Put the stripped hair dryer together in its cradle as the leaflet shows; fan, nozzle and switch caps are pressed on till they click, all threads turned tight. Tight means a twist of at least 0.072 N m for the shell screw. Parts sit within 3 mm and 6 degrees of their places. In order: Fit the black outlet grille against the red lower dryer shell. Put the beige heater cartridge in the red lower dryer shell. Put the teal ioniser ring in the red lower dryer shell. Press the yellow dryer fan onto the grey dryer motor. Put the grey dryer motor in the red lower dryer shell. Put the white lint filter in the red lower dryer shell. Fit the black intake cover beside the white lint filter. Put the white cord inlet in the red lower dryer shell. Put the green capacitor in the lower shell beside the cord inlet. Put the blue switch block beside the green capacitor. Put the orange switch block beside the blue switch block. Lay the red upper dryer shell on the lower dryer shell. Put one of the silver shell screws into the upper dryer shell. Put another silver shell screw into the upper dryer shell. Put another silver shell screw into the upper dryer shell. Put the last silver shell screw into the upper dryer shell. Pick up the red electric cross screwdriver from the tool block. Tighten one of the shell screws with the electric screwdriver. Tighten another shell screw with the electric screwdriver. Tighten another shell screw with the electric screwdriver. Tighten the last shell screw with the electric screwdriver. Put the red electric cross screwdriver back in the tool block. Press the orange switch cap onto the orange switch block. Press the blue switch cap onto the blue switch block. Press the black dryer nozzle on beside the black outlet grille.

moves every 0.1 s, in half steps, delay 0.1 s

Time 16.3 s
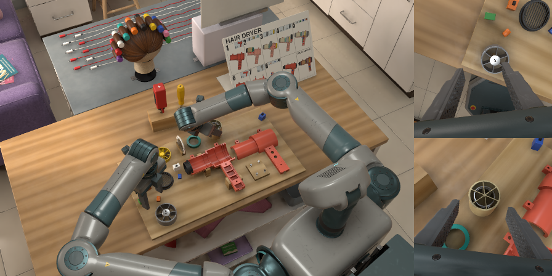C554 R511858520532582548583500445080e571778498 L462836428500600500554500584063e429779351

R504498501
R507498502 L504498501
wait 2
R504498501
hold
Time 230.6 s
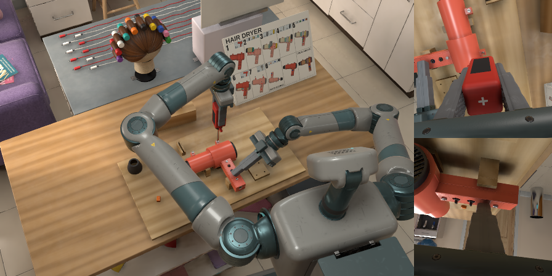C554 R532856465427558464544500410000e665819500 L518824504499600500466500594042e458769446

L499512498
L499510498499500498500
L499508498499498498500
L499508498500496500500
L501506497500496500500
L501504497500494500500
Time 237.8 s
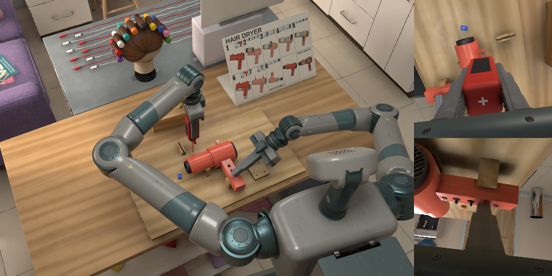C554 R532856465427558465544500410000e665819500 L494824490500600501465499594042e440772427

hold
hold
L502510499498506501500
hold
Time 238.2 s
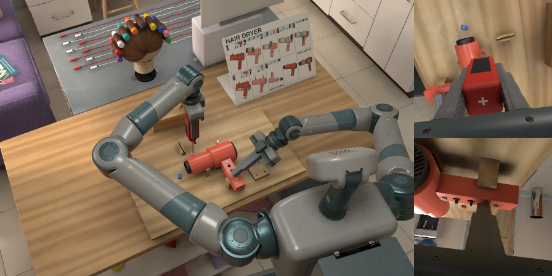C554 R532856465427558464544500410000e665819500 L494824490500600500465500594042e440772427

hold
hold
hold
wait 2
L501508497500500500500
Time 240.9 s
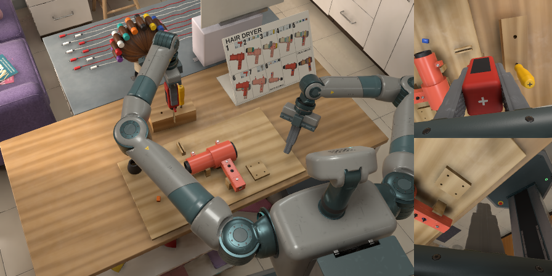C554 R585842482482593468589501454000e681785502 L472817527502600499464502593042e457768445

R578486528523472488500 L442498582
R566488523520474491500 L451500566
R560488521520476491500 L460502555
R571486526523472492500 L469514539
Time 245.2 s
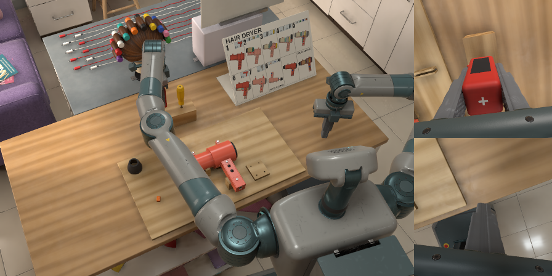C554 R616836495500600499600500494000e700777492 L461842542501600500465500594042e470779457

L501494496
hold
hold
hold
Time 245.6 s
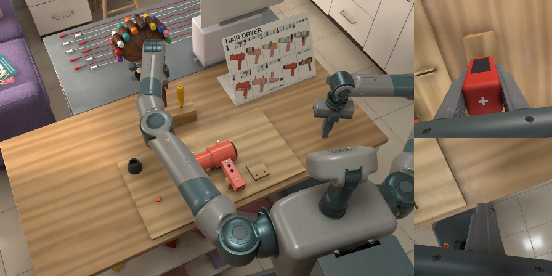C554 R616836495500600499600500494000e700777492 L461842542501600500465500594042e470779457

L501498497500500500526
hold
hold
L501500496
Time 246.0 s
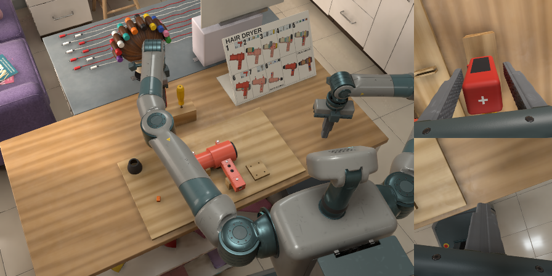C554 R616836495500600500600500494000e700777492 L461842542501600500465500594068e471779457

hold
hold
L501492496
L501474496
R499498498 L501450496
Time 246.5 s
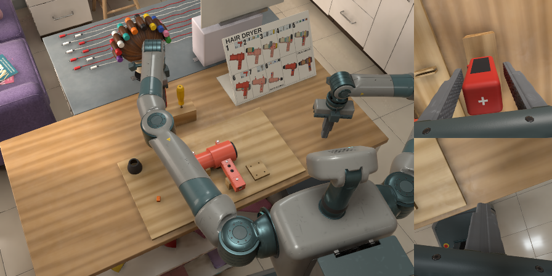C554 R616836495500600499600500494000e700777492 L461841542501600500465500594068e471779457

L502424495
L502406493500500500497
L503386484500502500500
L502378470500504500493
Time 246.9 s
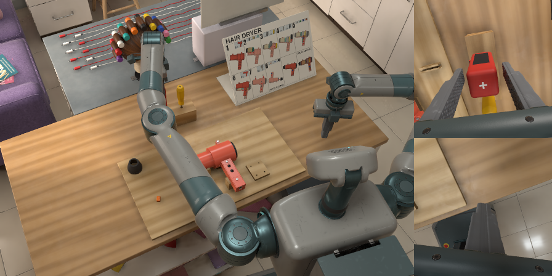C554 R616836495500600499600500494000e700777492 L461829542501600500465500594065e472772457

L502394446500510500500
L502422421500514500500
L500452398500518500494
L499474377500520500500
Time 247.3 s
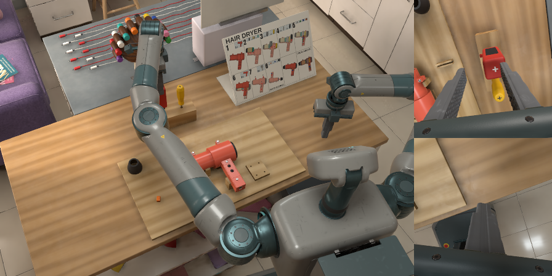C554 R616836495500600499600500494000e700777492 L462815533500600500471500596052e461765449

L501488360500522500495
L504494350497524499500e392506381
L504498344497524499497e403492377
L505500341497522499500e414492378
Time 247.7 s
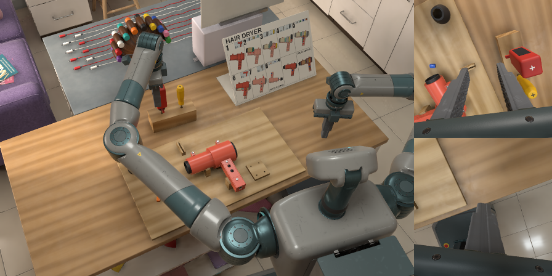C554 R615836495500600499600500494000e700777492 L462813512499600501483499599044e444766431

L505504341497522499496e423502379
L506512343497520497500e433510382
L503522348497518497500
L503540353497516497500
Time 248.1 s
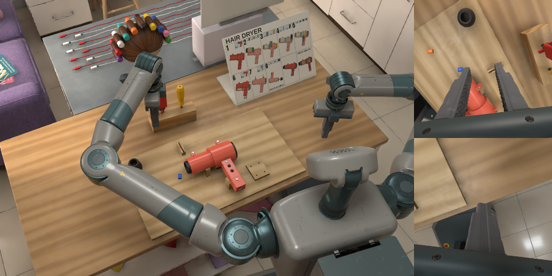C554 R615836495500600499600500494000e700777492 L462814489499600501494499600040e432766411

L504562363497514499500
L505586375497510499500
L506602390
L503616399
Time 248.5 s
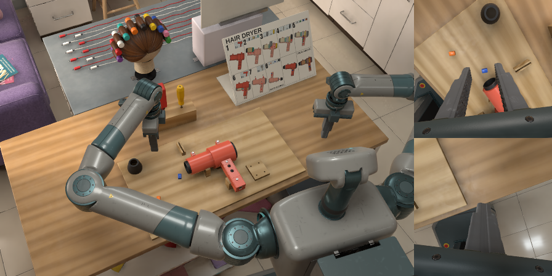C554 R615836495500600499600500494000e700777492 L463825470499600501500499600040e425773395

L503620408497502499500
L505624411
L504622416499502498500e487544426
L504620422e491536433
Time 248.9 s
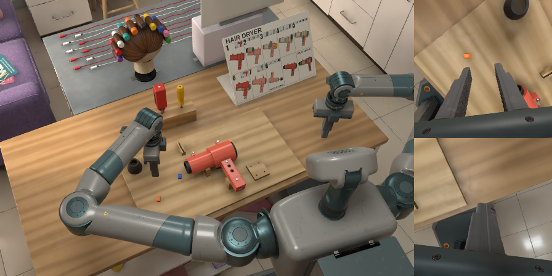C554 R615836495500600499600500494000e700777492 L463844457499600500500500600040e422781382

L503612435
L504592456
L502568476
L502540489
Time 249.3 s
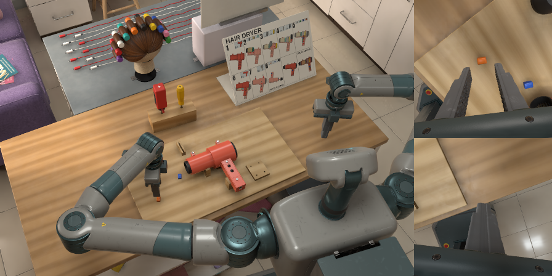C554 R615836495500600500600500494000e700777492 L463860449500600500501500600040e421785375

hold
L501506497
hold
hold
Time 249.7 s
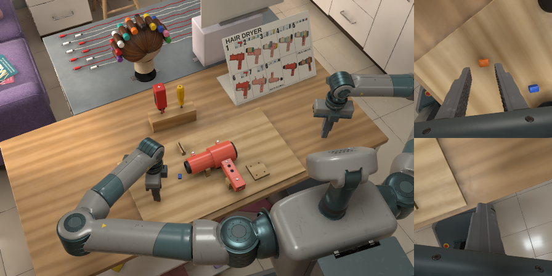C554 R615836495500600500600500494000e700777492 L463862448500600500501500600040e421786375

hold
hold
L502498499
L501498502
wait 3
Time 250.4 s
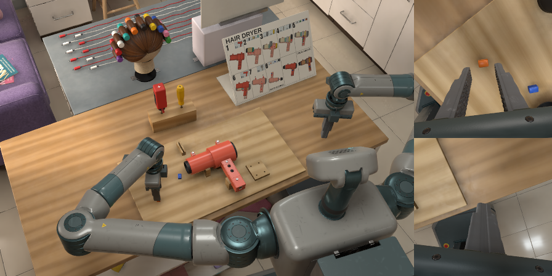C554 R615836495500600500600500494000e700777492 L463862449500600500501500600040e421786375

L502498499
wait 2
L502514499500502500500
L502530499500504500500
L501550497
L499558498500504500500
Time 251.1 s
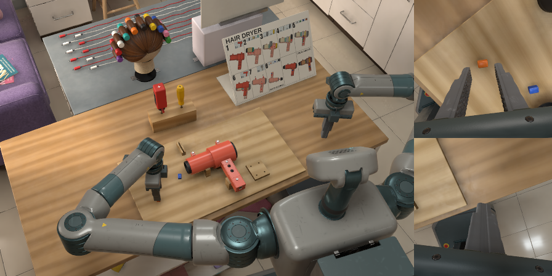C554 R615836495500600500600500494000e700777492 L463865449500600500502500600040e421787376

L499556498
L500544500
L502528499501502502500
hold
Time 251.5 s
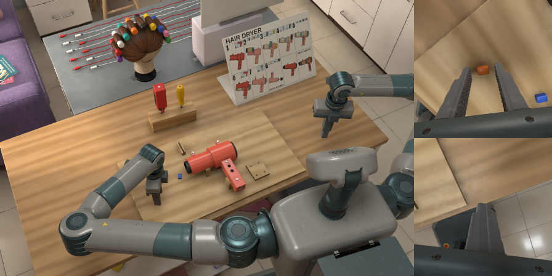C554 R615836495500600500600500494000e700777492 L463873449500600500503500600040e422790376

hold
hold
hold
L502498499500500500472
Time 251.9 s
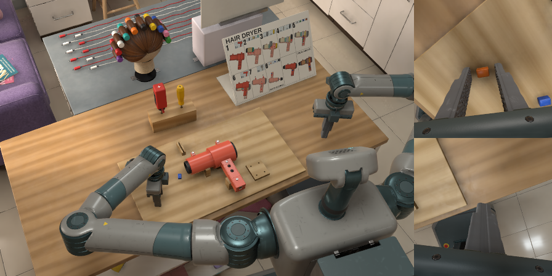C554 R615836495500600500600500494000e700777492 L463874449499600500504500600040e422790377

hold
hold
hold
hold
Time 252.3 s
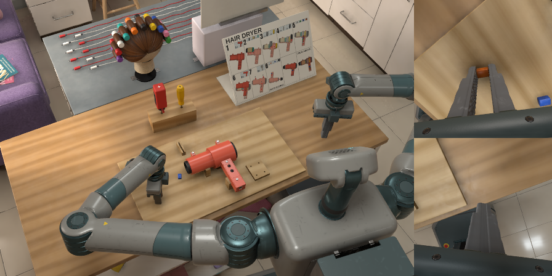C554 R615836495500600500600500494000e700777492 L463874449500600500504500600020e422790377

hold
L502474499
L507450502500502500500
L529422511500514500500
L554404521500526500500e505468549
